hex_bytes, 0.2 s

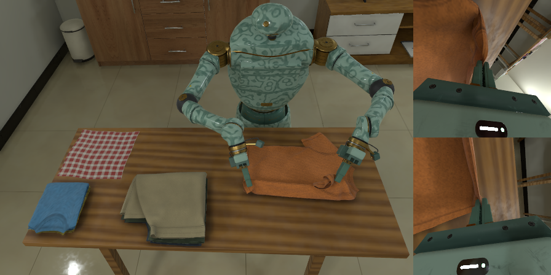R 91 1016 770, 25 73 -63, -5 -64 -77, 2. L 403 977 744, -50 66 -56, -5 -66 -75, 3. Base. Camera 1827, -5 70 71, 100 7 0

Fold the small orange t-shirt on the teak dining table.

8217877C48277D180AFFF7C16E17718628477CFFE9800800800
